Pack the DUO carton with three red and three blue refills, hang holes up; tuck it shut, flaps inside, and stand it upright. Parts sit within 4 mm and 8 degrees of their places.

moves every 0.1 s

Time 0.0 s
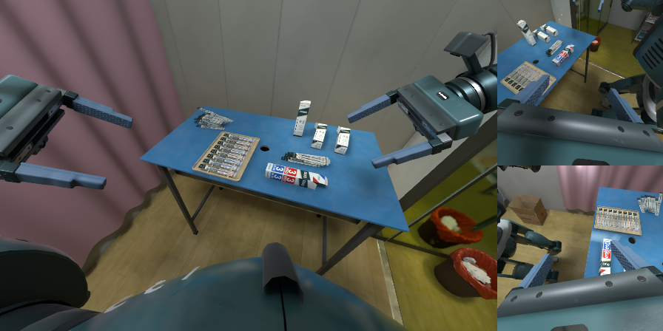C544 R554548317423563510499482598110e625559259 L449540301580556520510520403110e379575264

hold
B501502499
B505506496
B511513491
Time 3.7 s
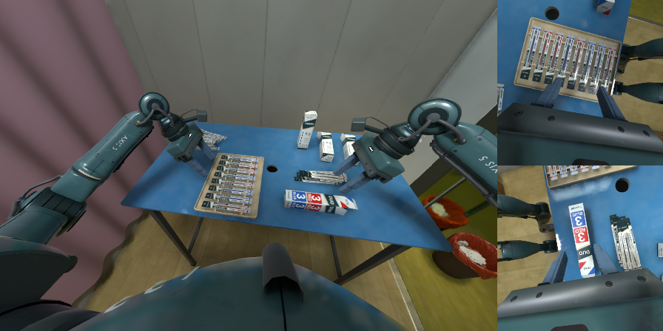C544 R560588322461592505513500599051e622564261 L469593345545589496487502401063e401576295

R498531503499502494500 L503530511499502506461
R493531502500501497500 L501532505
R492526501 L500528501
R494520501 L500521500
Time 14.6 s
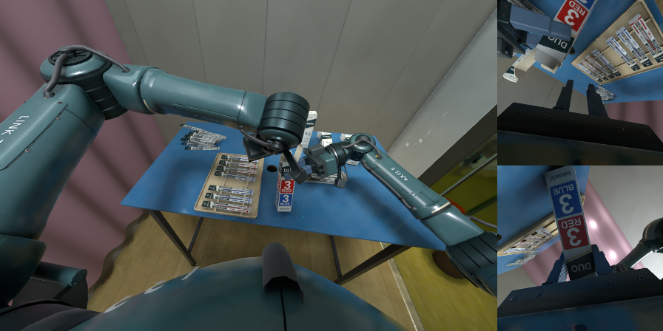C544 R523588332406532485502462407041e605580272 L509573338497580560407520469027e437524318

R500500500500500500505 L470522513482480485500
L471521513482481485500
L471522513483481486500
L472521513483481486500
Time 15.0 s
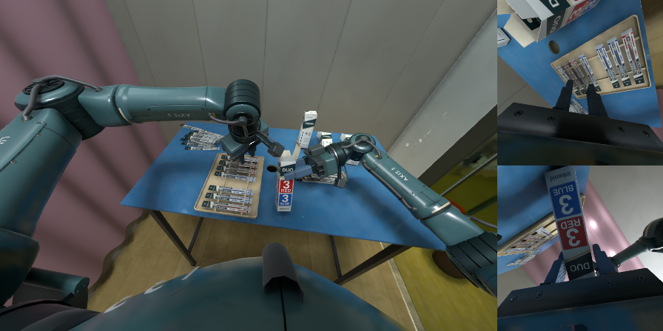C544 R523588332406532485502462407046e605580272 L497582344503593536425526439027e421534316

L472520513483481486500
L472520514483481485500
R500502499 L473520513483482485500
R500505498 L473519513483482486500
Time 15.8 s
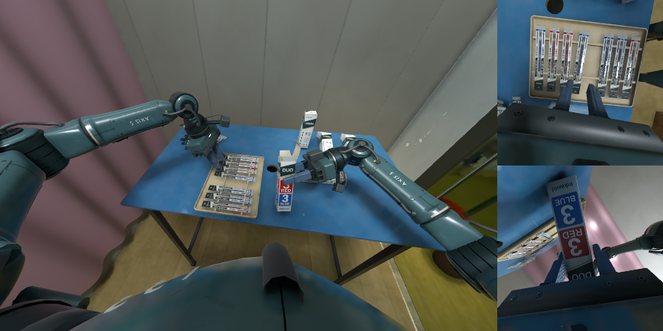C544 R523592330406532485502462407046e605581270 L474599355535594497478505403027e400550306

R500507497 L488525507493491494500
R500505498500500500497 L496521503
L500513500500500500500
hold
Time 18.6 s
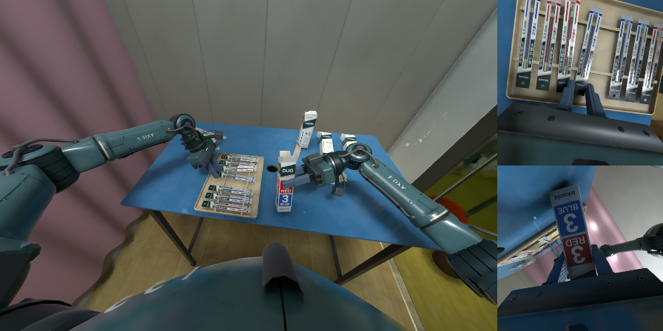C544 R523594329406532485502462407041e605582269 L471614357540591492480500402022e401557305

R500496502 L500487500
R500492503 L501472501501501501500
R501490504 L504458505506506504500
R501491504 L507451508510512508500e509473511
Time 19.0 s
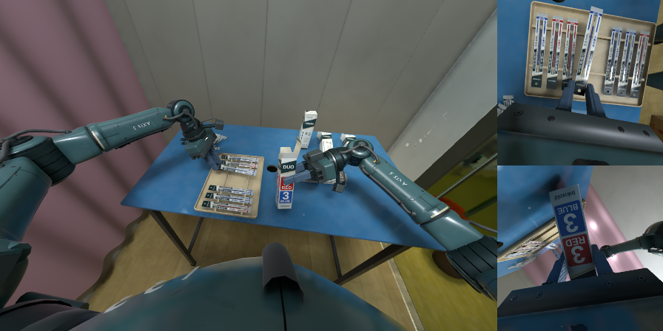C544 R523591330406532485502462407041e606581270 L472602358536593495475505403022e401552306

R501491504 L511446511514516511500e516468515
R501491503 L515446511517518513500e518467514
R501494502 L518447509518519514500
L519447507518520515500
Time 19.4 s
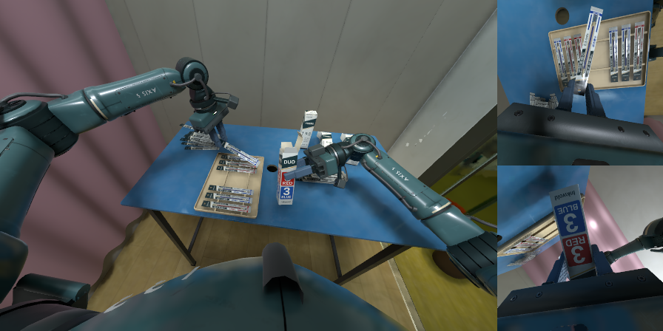C544 R524588331406532485502462407041e605580272 L479579362518598511448519416022e408539311

L522446504518520514500
L524447501517519514500
L526447498517519514500
L527449495517519514500
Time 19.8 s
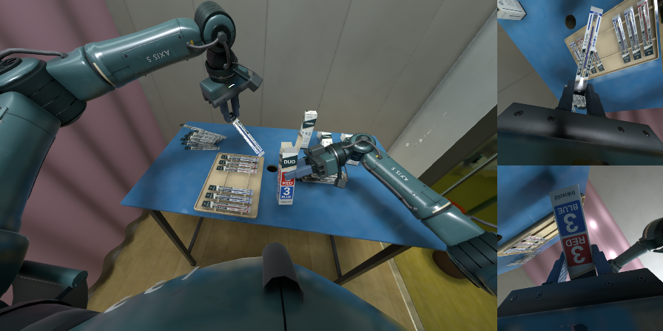C544 R524588331406532485502462407041e605580272 L489556362504594533423524440022e419525315

L530451492518520514500
L534456490518519513500
L541463489518519513500
L547471488517519513500
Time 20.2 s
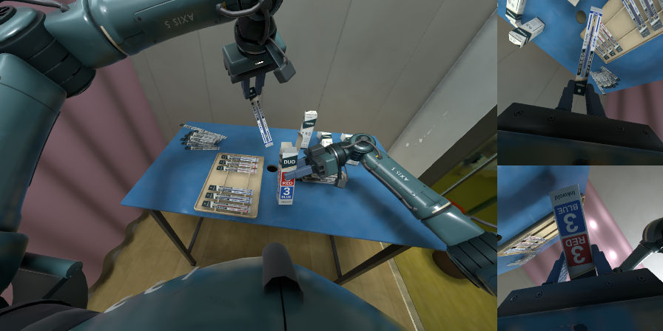C544 R524588331406532485502462407041e605580272 L505539358499583556406518471022e431512314

R500500500 L550479487516518513500
L547485488514516511500
L537491490511512508500
L525495493508508505500
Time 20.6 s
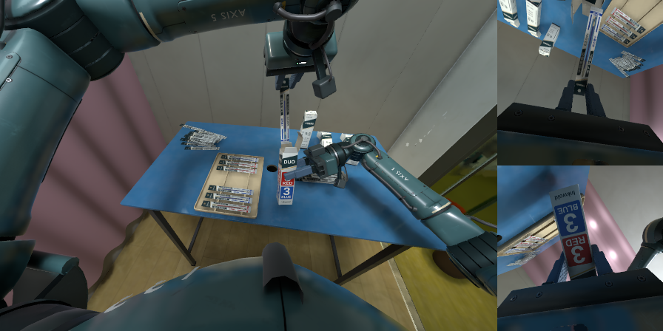C544 R524588331406532485502462407041e605580272 L522533353500571570401507493022e447506313

L513498497504504503500
hold
L500500500
hold
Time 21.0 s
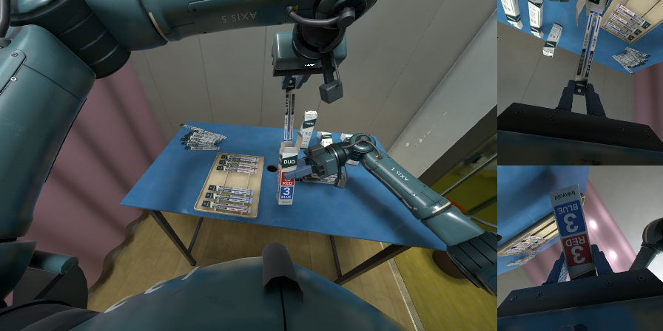C544 R524588331406532485502462407041e605580272 L524533353500569572400505495022e450505312

hold
hold
L500511498
L501523495
L501535492499500499500
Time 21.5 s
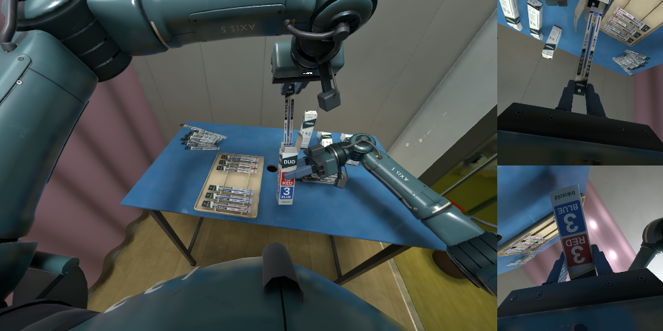C544 R524588331406532485502462407041e605580272 L524537352500569572400506495022e450507313

L502542490
L501545489499500500500
L502544488498500500500
L501541488498500500500
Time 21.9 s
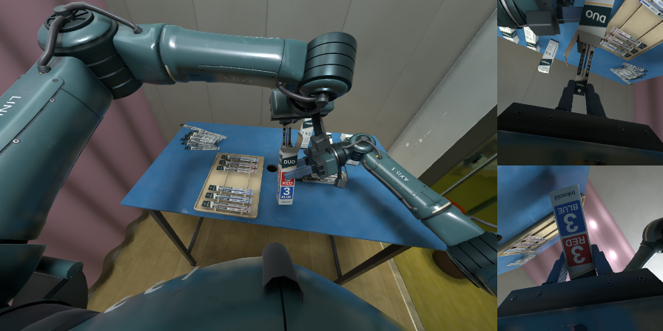C544 R524588331406532485502462407041e605580272 L525555347501571571400506495022e450514316

L501537488498500501500
L502529491498501503500
L504518495499502504500
L504509498
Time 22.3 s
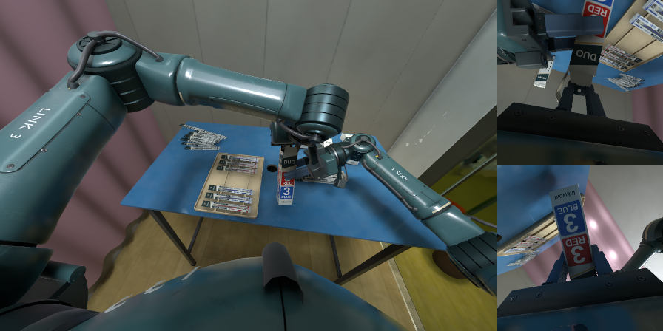C544 R524588331406532485502462407041e605580272 L526567344499572569400503496022e453519317

L502504499500501501504
hold
hold
hold
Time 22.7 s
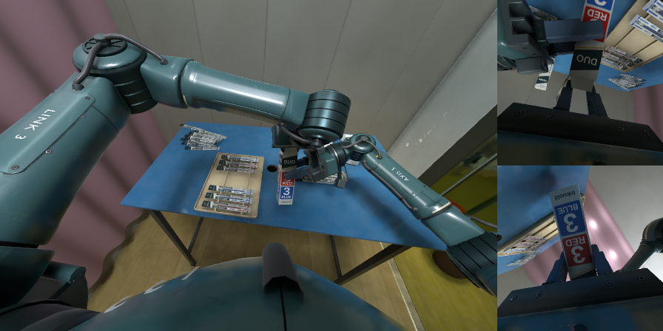C544 R524588331406532485502462407042e605580272 L527568344499572569400502497026e454519317

hold
hold
L494492492502499499500
L487484485504498497500
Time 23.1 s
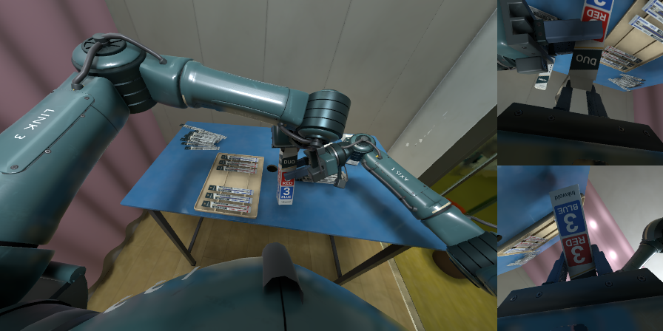C544 R524588331406532485502462407042e605580272 L526567342499571570400502497026e453519317

L478482484504495494500
L473489488500490491500
L470504500492485489500
L470518511486483487500
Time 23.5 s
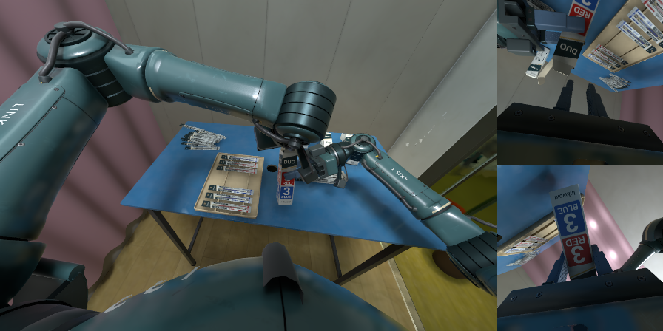C544 R524588331406532485502462407042e605580272 L515563338499572569402514483026e443517317

L470525516482482486500
L471525516482481486500
L472525516482481486500
L472525517482481486500
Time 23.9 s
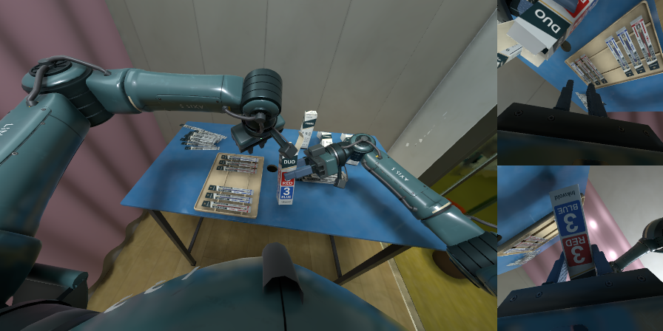C544 R524588331406532485502462407042e605580272 L503574345499588548415525454026e428528318

L472525517483481486500
L473524516483481486500
L473524516483481485500
L473523517483481485500
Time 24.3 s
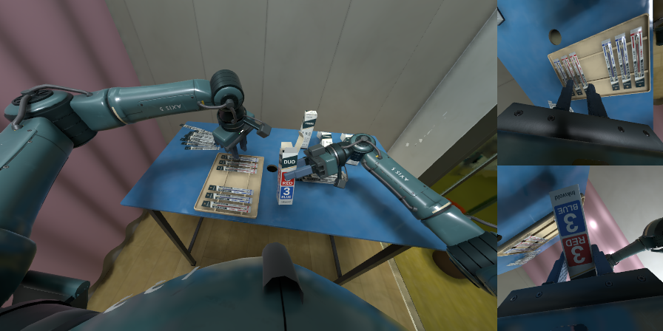C544 R524588331406532485502462407042e605580272 L491584352509596525438525426026e415537315

L474523517483481486500
L474522517482481486500
L474522517482481486500
L475522517483482486500
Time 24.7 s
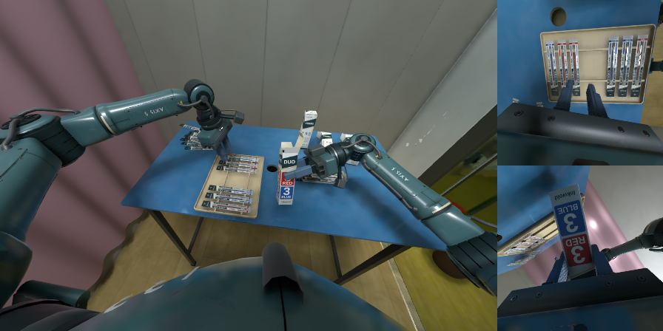C544 R524588331406532485502462407042e605580272 L480594359525597505465514407026e407546310

L478525516485484487500
L480528514487486489500
L489526508493491494500
L496521503498497498500
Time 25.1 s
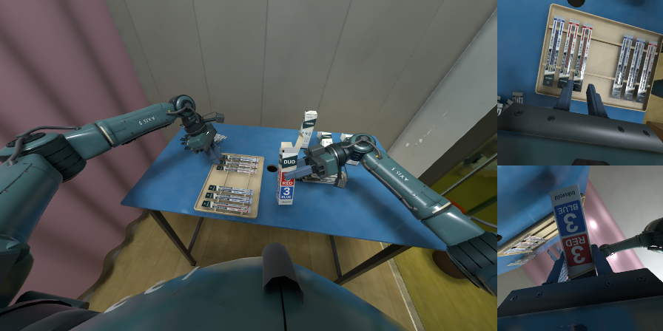C544 R524588331406532485502462407042e606580272 L472604364540591494485500401026e405553308

L500512500
L500505500
hold
hold
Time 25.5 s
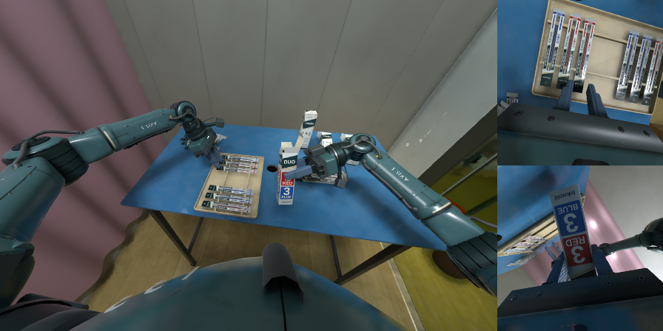C544 R524588331406532485502462407042e605580272 L472608365540591494485500401026e405554308

L500505500500499500500
L500509501500498500500
L499512500
L500512500500499500500
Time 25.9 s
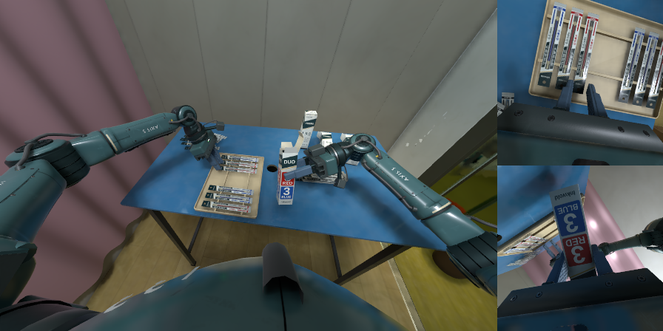C544 R524588331406532485502462407042e605580272 L472611365540591495487500401026e405556308

L500511500
L500509500
hold
hold
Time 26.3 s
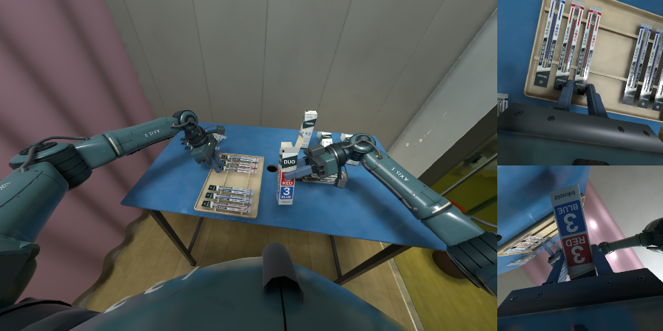C544 R524588331406532485502462407042e605580272 L472614365540591495487500401026e405557307

hold
L500500500500500500497
L500500500500500500496
hold
L500500500500500500497
hold
hold
L500500500500500500496
L500500500500500500509
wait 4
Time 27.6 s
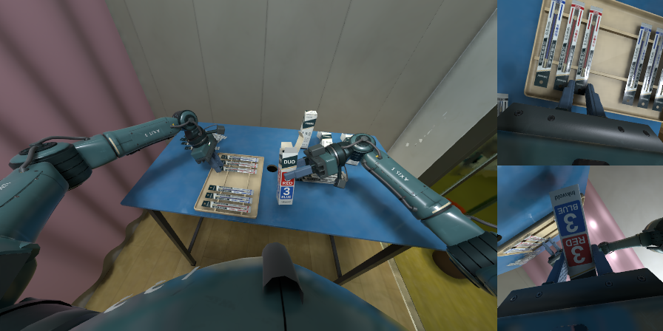C544 R524588331406532485502462407042e605580272 L472614365540591495487500401022e405557307

L500488500
L500475501501501501500
L502462503504505504500
L505455504508510507500
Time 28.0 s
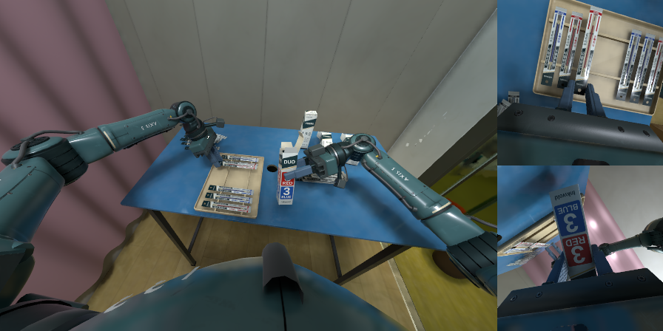C544 R524588331406532485502462407042e605580272 L472605365538592496485502401022e405553308

L508451505512515510500
L510452504514517512500
L513453503515518513500
Re500500499 L516452502516519514500e516468509
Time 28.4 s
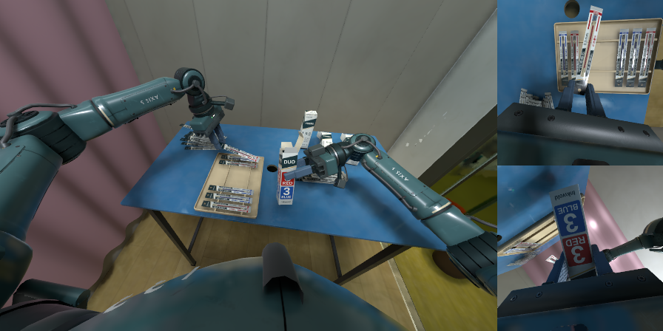C544 R524588331406532485502462407042e605580272 L477585367523597507461516409022e409542312

L517452500516518514500e515467506
L519451497516518513500
L521452494515518513500
L523452493515519513500
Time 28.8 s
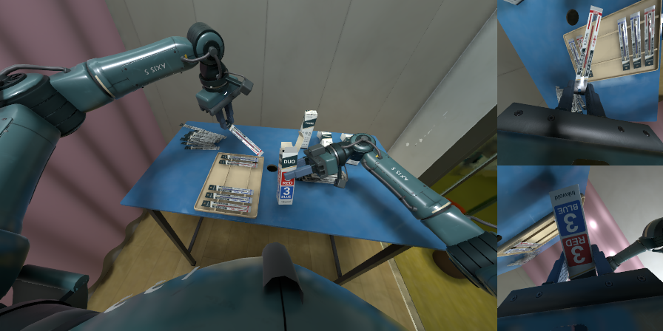C544 R524588331406532485502462407042e605580272 L484564365508596526435525428022e417528314

L524454490515519513500
L525455488515518513500
L529459486516518513500
L534463486516518513500
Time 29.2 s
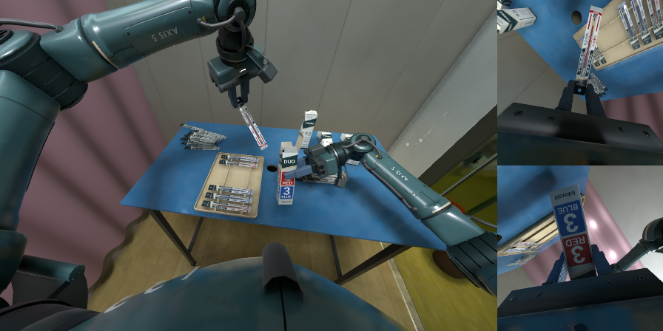C544 R524588331406532485502462407042e605580272 L495545361500589546414523454022e426516315

L542470486515519513500
L546476487515518513500
L547483488514517512500
L543489490512515510500
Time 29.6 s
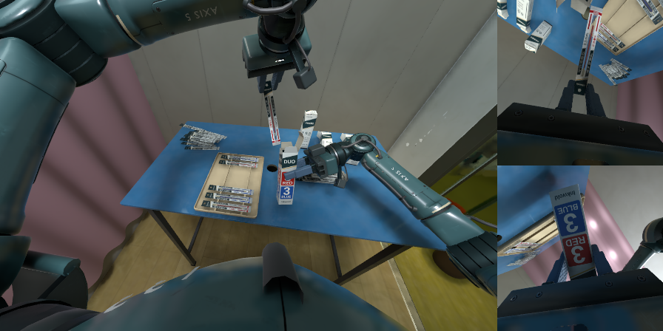C544 R524588331406532485502462407042e605580272 L513535355498576564402512482022e441507313

L534493492509511507500
L522496494507507505500
L511498497504504502500
hold
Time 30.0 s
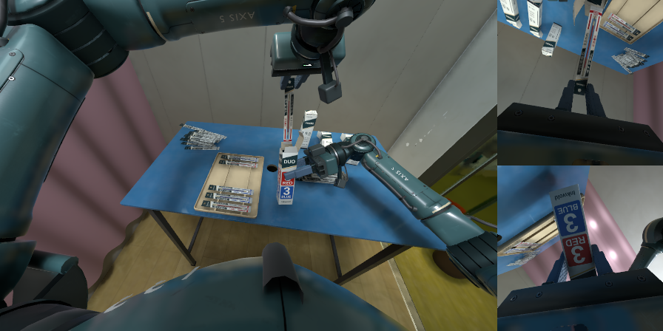C544 R524588331406532485502462407042e605580272 L524533352500569572400505495022e449505312

L500500500
hold
L500502499
L500511497499500500500
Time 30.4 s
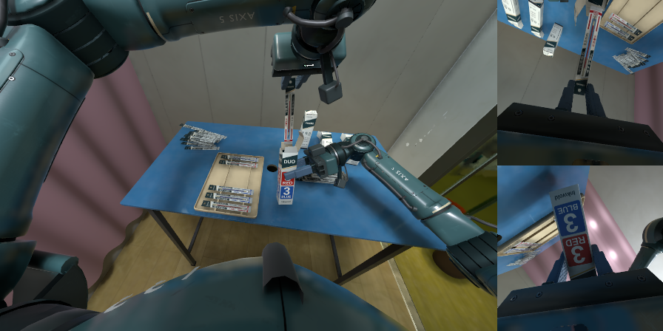C544 R524588331406532485502462407042e605580272 L524533352501569572400506495022e449505312

L501522494
L501533491499500500500
L501540489499500500500
L501544488498500500500
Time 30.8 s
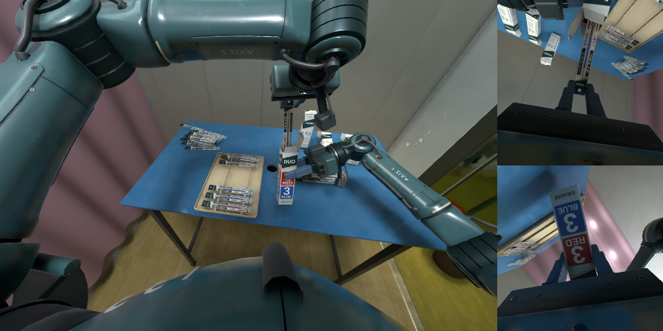C544 R524588331406532485502462407042e605580272 L524545349501570571400506495022e449510314

L501543488498500500500
L501540488498500500500
L501537488498500501500
L503528492498501503500
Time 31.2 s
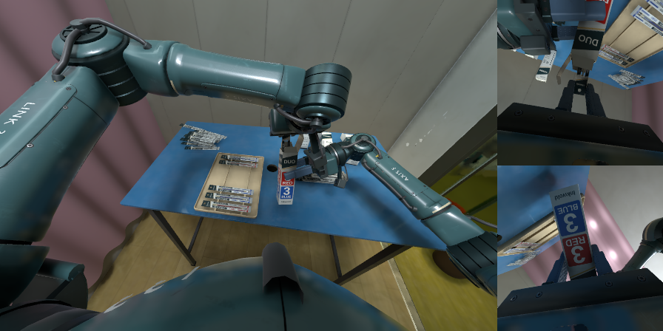C544 R524588331406532485502462407042e605580272 L525562344500572570400505495022e451517316

L504518495499502504500
L503509498
L502504499500500501510
L500501500500500500504
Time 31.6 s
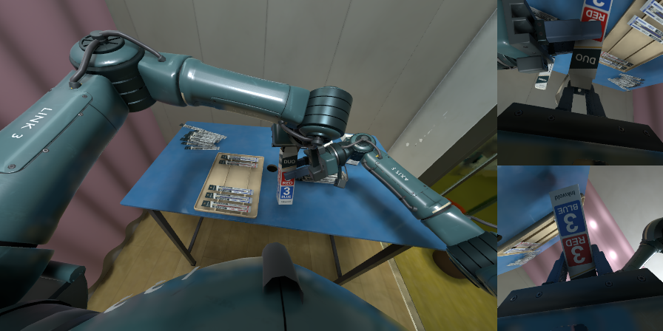C544 R524588331406532485502462407042e605580272 L526568343499572569400501496022e454519317

hold
hold
hold
hold
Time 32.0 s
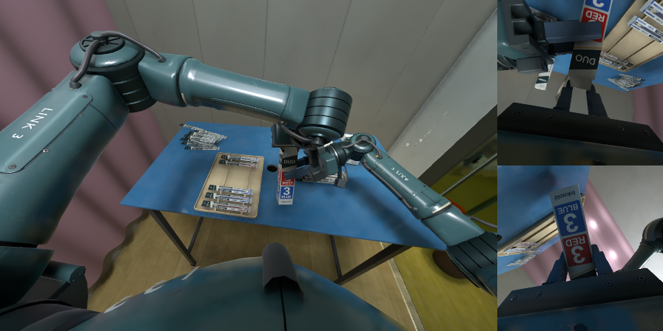C544 R524588331406532485502462407042e605580272 L526568343499572569400502497026e453519317

L494491493503499499500
L487484485505498497500
L478484482503494493500
L471492485498490490500
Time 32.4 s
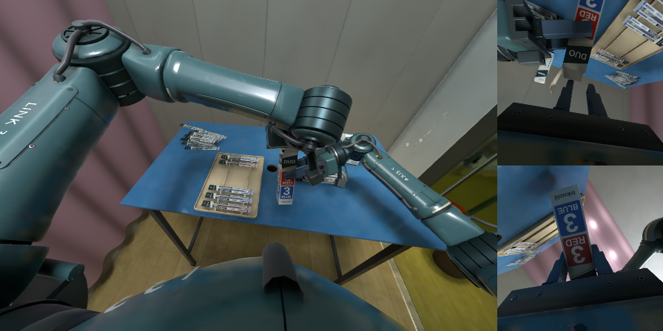C544 R524588331406532485502462407042e605580272 L521563338500569572400507493026e449516317

L468506493491485488500
L468519499486482487500
L469526503483481486500
L469526504482481486500
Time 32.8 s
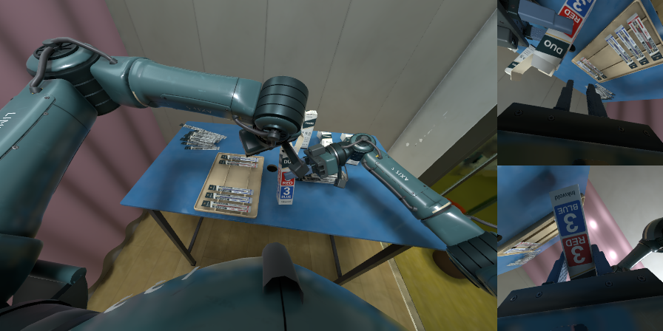C544 R524588331406532485502462407042e605580272 L508569336498581559408522468026e435522318

L469525503482481486500
L470525503482482486500
L471525503483482486500
L471524503483481486500
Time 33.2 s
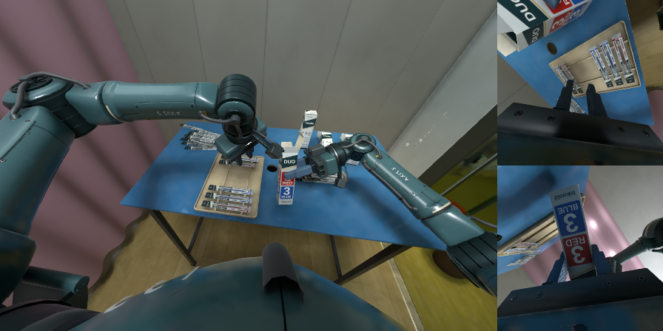C544 R524588331406532485502462407042e605580272 L495579338504593536426527439026e418533315

L471524503482481486500
L471523504482482486500
L472523504483482486500
L472523503483481486500
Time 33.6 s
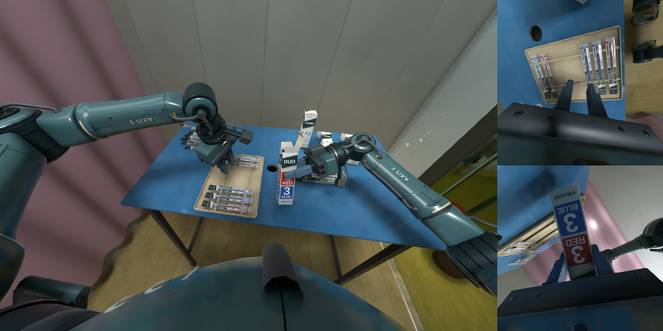C544 R524588331406532485502462407042e605580272 L483589339517598514451521415026e403542308

L473522503483481486500
L473522504483482486500
L475525504485483487500
L479528504487486490500
